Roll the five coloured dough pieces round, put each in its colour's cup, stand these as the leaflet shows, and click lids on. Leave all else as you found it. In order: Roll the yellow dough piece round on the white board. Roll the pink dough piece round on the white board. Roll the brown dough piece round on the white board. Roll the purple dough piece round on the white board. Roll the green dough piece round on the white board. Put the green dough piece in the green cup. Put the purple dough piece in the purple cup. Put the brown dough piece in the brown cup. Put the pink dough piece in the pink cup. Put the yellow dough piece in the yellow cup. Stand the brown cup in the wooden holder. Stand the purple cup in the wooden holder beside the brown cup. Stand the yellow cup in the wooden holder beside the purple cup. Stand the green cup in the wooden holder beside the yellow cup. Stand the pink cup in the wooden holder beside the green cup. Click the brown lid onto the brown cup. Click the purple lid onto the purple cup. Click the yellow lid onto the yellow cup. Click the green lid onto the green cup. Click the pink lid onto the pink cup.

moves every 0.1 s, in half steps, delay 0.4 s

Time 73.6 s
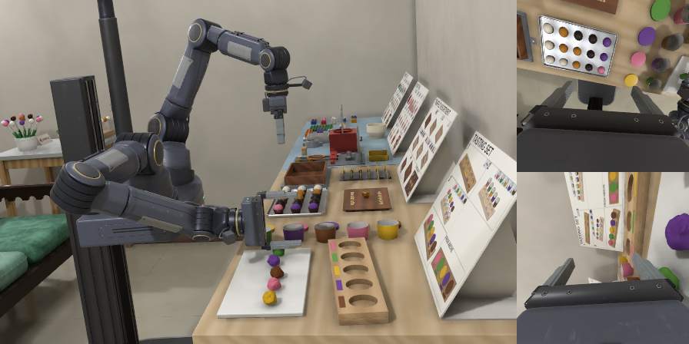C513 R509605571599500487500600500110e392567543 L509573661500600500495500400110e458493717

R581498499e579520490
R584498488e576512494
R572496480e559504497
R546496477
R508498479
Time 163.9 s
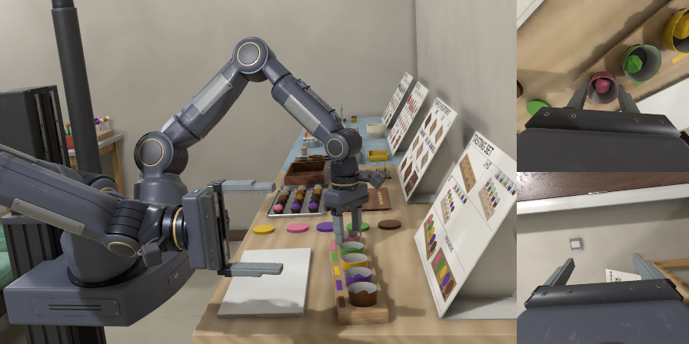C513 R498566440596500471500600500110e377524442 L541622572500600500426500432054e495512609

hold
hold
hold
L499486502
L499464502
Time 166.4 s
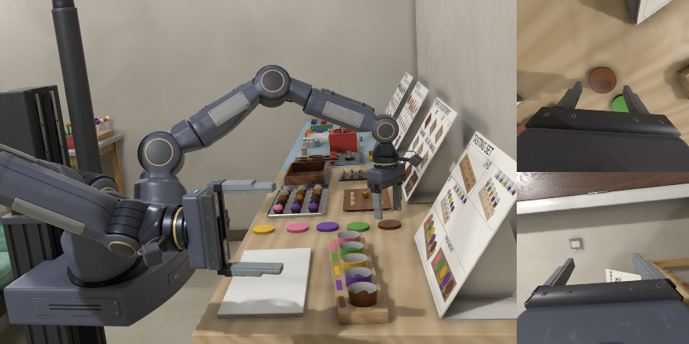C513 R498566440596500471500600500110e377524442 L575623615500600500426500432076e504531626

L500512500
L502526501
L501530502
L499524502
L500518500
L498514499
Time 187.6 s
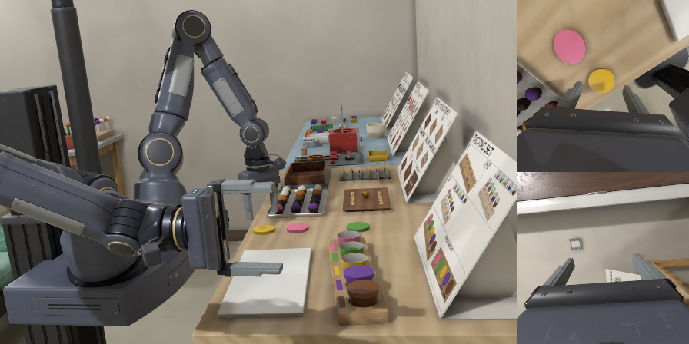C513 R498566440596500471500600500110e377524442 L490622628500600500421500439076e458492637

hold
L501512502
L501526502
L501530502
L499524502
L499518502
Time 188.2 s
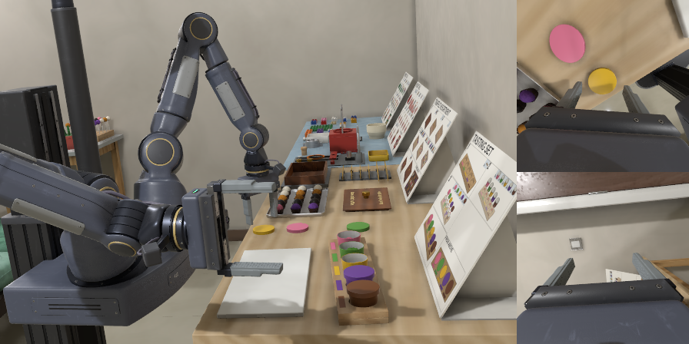C513 R498566440596500471500600500110e378524442 L490623628500600500421500439076e460493637

L498514501
hold
L498502499
hold
hold
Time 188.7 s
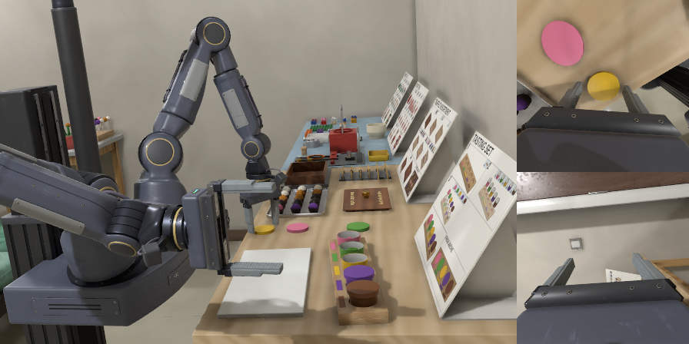C513 R498566440596500471500600500110e378524442 L491630629500600500421500439076e468497636

L499500502500500500475
hold
hold
hold
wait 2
L498494499
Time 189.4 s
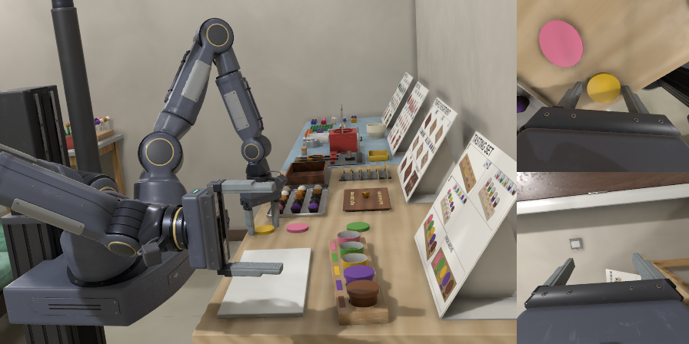C513 R498566440596500471500600500110e378524442 L491631629500600500421500439067e469497636

L498472499
L501446496
L507426481
L518416463
L531428440
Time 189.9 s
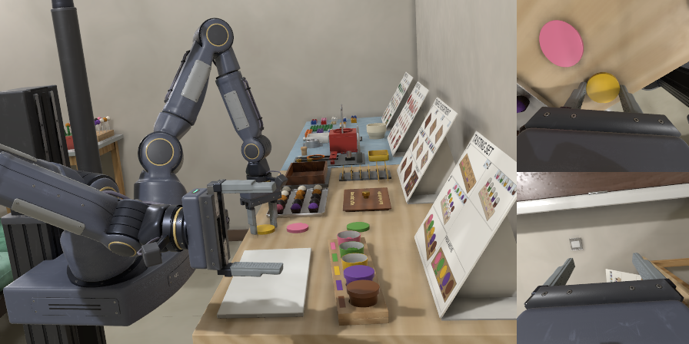C513 R499566440596500471500600500110e378524442 L491629628500600500421500439061e466496637

L540446420498500499500
L545466409
L547482405
L549492403
L548498405
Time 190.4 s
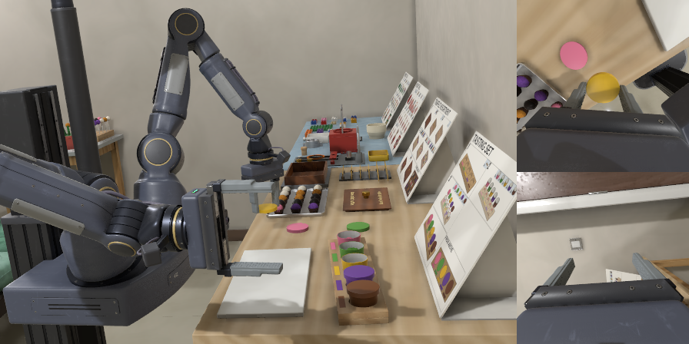C513 R498566440596500471500600500110e378524442 L496611618500600501421500439061e452489634

L548500405
L547500405
L547498403
L549498403
L549498403
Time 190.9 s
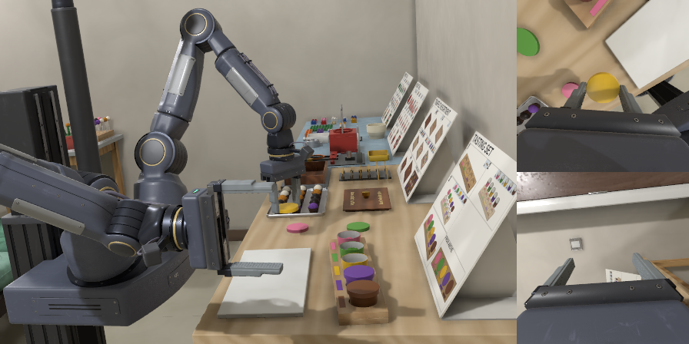C513 R498566440596500471500600500110e378524442 L509607592500600500421500439061e468493625

L548500405
L545500409
L545498411
L541498416
L537498425
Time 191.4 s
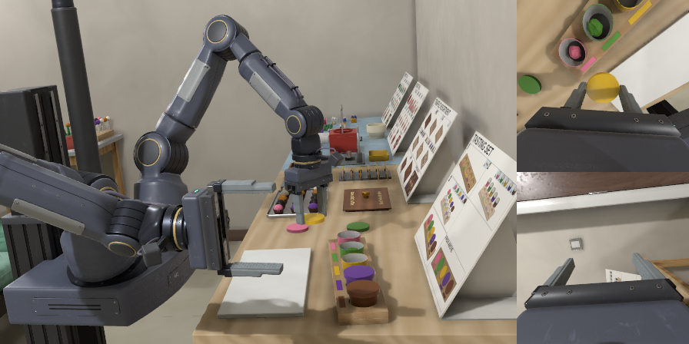C513 R498566440596500471500600500110e377524442 L523607566500600500421500439061e482500609

L531500438
L526500451
L521498460
L514498473
L506498487
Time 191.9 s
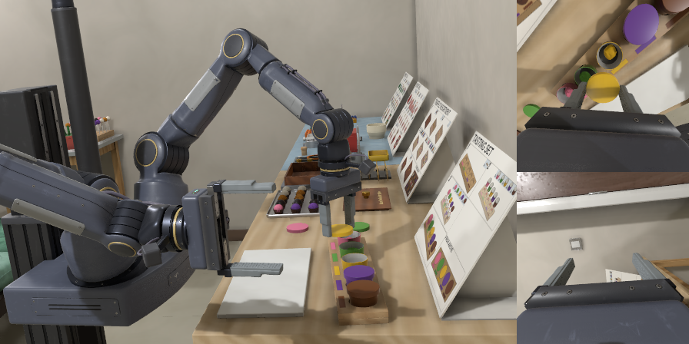C513 R498566440596500471500600500110e377524442 L534607543500600500421500439061e491509593

L501498496
hold
hold
hold
hold
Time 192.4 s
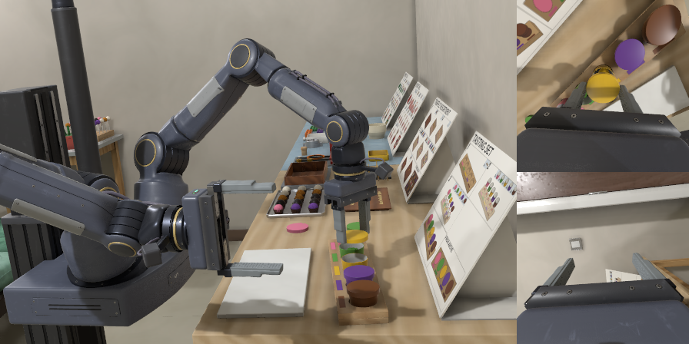C513 R498566440596500471500600500110e377524442 L539607535500600500421500439061e493513588

hold
L499520504
L499542504e518522496
L499548504
L499540504500500500500
L499528504
L498520501
L498516501
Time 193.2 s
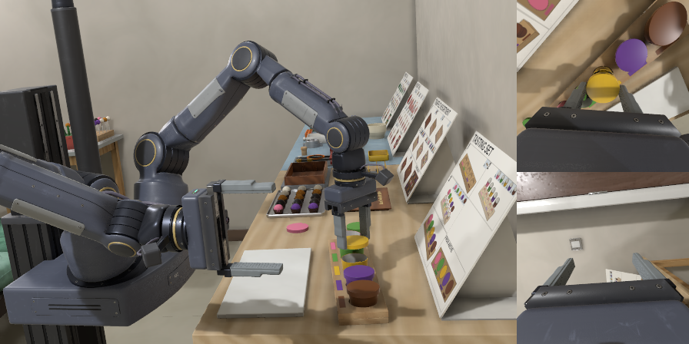C513 R498566440596500471500600500110e377524442 L539613535500600500421500439061e495517588

L499514502
L499512502
L499518502
L499518502
hold
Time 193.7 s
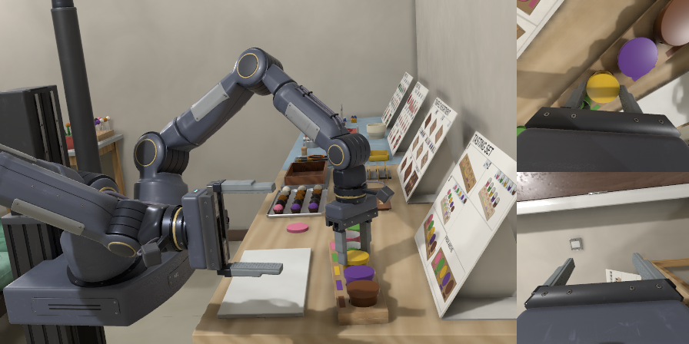C513 R498566440596500471500600500110e377524442 L539619535500600500421500439061e497519586

L499510504
L499502504
L499500504
hold
hold
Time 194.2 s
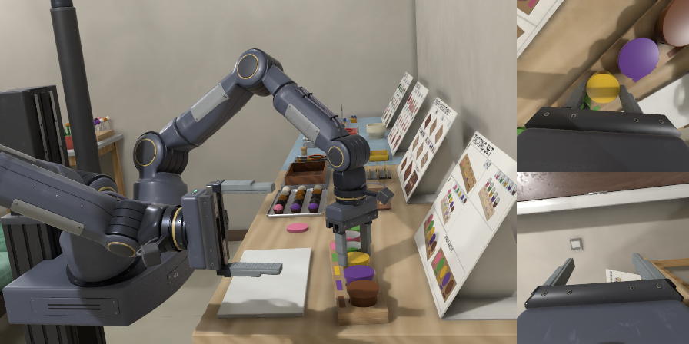C513 R498566440596500471500600500110e378524442 L539620535500600500421500439061e497519586

L498498501
hold
hold
hold
L499498504500500500516
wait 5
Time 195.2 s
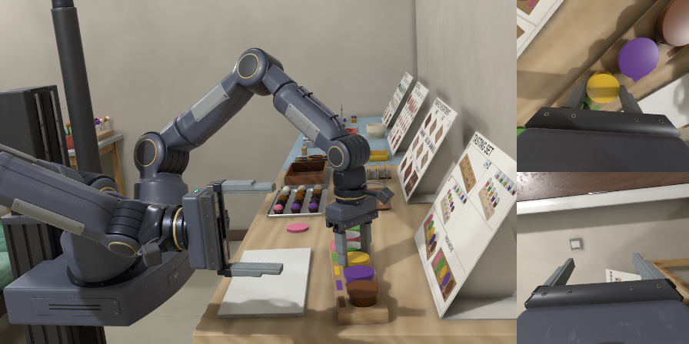C513 R498566440596500471500600500110e377524442 L539620535500600500421500439061e497519586

L499490504
L500472508
L503460526
L510468561
L517484592
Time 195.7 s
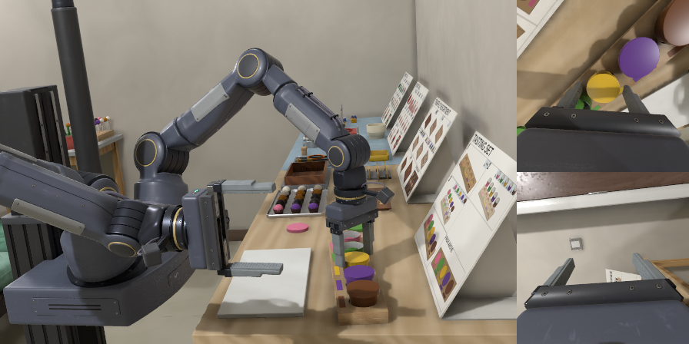C513 R498566440596500471500600500110e377524442 L539619535500600500421500439077e497518587

L518494602
L518498602
L519500605
L518500600
L519498605
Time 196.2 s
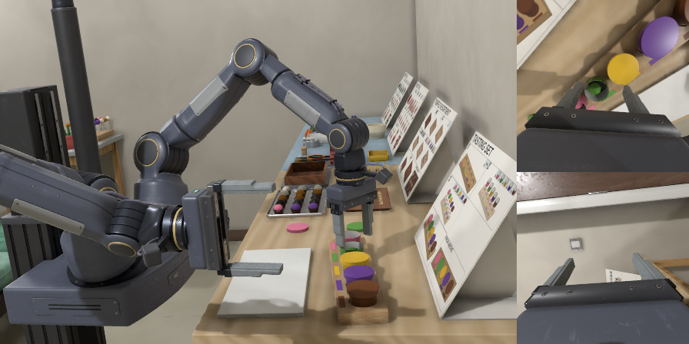C513 R498566440596500471500600500110e377524442 L542613552500600500421500439077e495512599

L517498604
L518498602
L518500602
L517500604
L519502598
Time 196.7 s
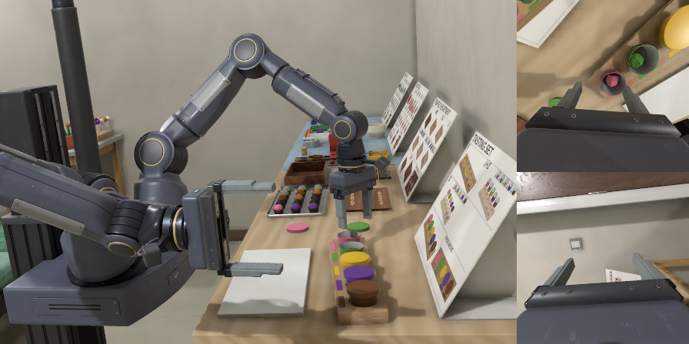C513 R498566440596500471500600500110e377524442 L547613580500600500421500439077e492510615

L517510592
L514520578
L509528558
L505534541
L502534521
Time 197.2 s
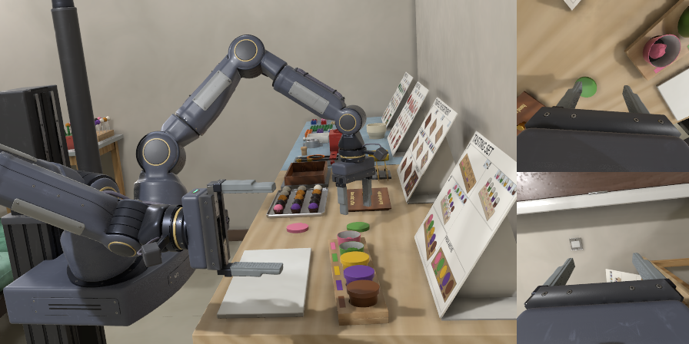C513 R498566440596500471500600500110e377524442 L552614607500600500421500439077e491511628

L502526509
L499512504
hold
hold
hold
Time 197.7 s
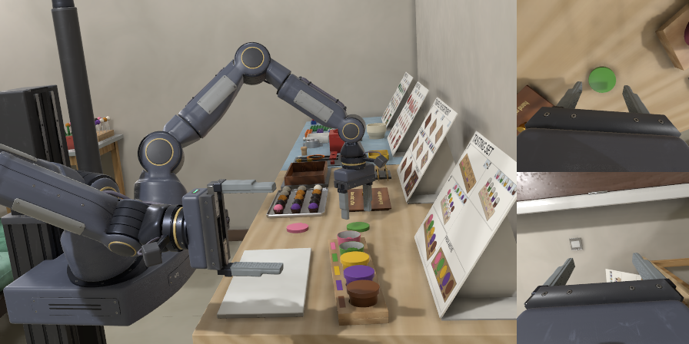C513 R499566440596500471500600500110e377524442 L554622616500600500421500439077e493516631

hold
L500514500
L502526501
L501530502
L499524502
L498518501
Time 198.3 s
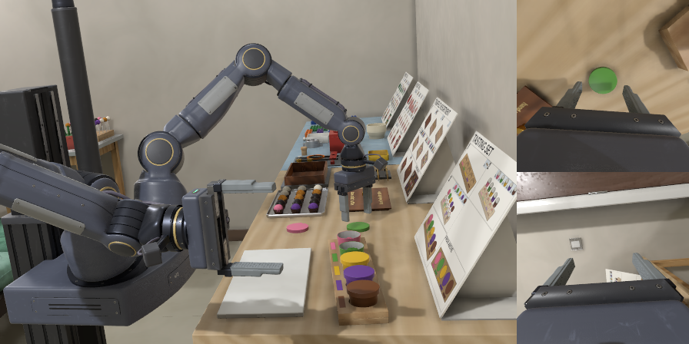C513 R498566440596500471500600500110e377524442 L554625616500600500421500439077e494517631

L498514499
L498508499
hold
hold
L500498500500500500475
